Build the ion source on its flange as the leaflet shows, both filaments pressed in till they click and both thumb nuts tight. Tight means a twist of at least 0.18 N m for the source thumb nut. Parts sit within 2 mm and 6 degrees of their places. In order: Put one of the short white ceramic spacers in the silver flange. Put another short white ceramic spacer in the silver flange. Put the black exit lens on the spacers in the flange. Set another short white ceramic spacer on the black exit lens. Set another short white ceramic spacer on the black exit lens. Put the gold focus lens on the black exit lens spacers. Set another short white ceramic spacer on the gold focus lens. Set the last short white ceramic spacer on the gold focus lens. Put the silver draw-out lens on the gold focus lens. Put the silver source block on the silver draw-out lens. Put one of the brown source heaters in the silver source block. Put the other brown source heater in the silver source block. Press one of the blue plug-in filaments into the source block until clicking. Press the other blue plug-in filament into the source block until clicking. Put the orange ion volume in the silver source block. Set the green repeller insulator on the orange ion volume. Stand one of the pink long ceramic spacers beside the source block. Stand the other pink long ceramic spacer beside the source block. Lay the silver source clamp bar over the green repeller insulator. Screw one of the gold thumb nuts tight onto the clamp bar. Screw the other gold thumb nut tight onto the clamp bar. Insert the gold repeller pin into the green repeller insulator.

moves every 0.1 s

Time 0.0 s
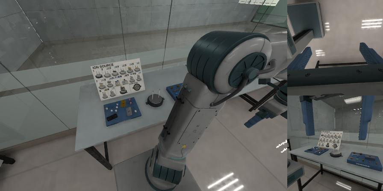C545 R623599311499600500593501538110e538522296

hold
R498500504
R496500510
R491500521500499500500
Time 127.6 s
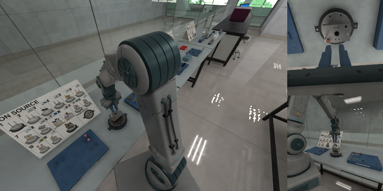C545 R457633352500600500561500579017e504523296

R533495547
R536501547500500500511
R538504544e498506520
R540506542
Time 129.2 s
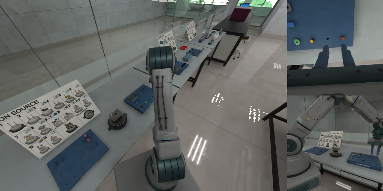C545 R524645417500600499561501579028e516544340

R517521515
R506517506
R500510501
hold
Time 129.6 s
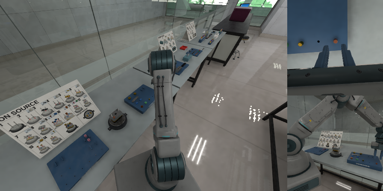C545 R528652421500600500561501579028e519550345

hold
hold
R500505500500500500496
R500512500
R500520500
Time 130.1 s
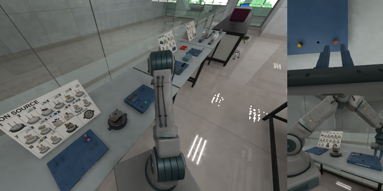C545 R528655421500600500561501579024e519551346

R500524501
R500521500
R500514500
R500506500
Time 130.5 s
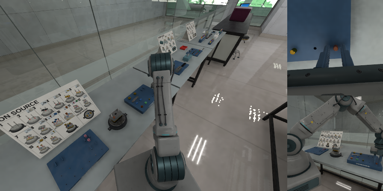C545 R528663421500600499561501579024e519554349

hold
hold
R500500500500500500483
hold
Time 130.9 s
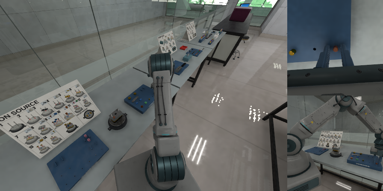C545 R528664421500600500561500579019e519554350

hold
hold
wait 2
R500494500
R500488500
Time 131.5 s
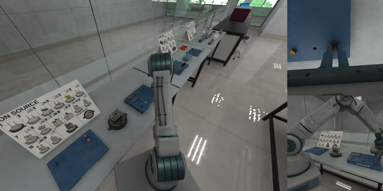C545 R528662421500600500561501579011e519554349

R500481500
R500477499
R498469497e494486487
R493464493e492482482
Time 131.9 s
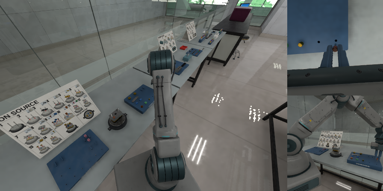C545 R527651420500600500561500579011e518550345

R479469482
R468479471
R461486464
R459488462
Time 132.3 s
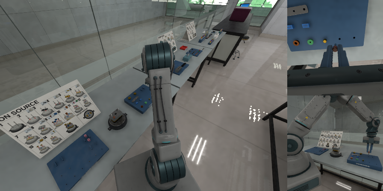C545 R514642408500600500561500579011e513540334

R459489463
R460488463
R460488463500500500500
R459488463
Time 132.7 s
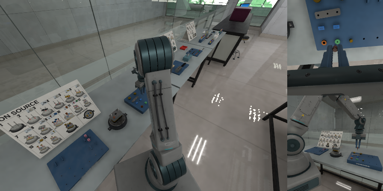C545 R497637392500600501561500579011e508532320

R459489463
R460489463
R460488463
R459488463
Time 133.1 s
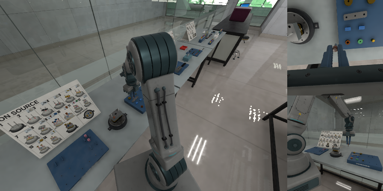C545 R480632376500600501561499579011e506526308

R458489464
R456491467
R453495473
R452502481
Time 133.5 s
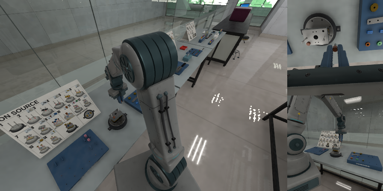C545 R461629363501600500561499579011e504525301

R465516489
R482528495
R494528498
R499519500500500501500
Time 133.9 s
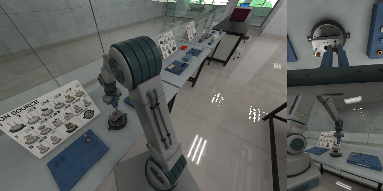C545 R454639361500600500561500579011e497528304

R500510500
R501504500
hold
hold
R500500501
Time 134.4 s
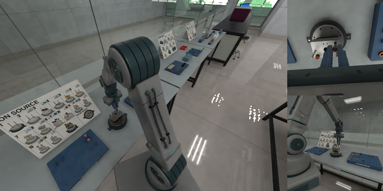C545 R454641361500600500561500579011e496528306

R500502501
R500504501
R500505500
R500506500
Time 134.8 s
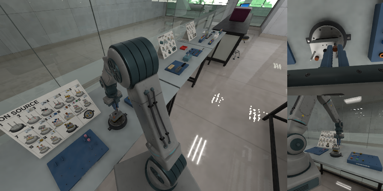C545 R454643361500600500561500579011e496529306

R500506500
R500506500
R500505500
R500505500
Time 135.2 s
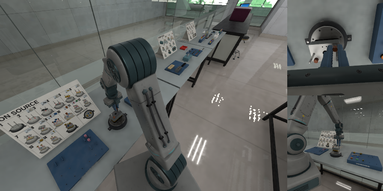C545 R454645361500600500561500579011e495529308

R500505500
R500505500
R500505500
R500505500
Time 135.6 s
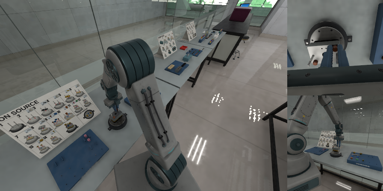C545 R454647361500600500561500579011e494530309

hold
hold
R501501500
R501500500500500500514
R500500500500500500506
